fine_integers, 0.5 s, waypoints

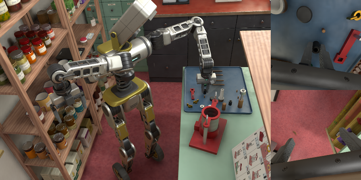R 282 -436 1271, 0 0 -100, 0 100 0, 110. L 313 379 909, 0 -1 -100, -66 -76 0, 17. Base. Camera 1108 -613 2031, -65 39 -65, 60 79 -11
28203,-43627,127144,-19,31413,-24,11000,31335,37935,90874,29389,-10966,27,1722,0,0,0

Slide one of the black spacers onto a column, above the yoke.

28202,-43629,127144,-18,31413,-24,11000,33755,36059,95173,27862,-14407,34,1134,-2,-2,0
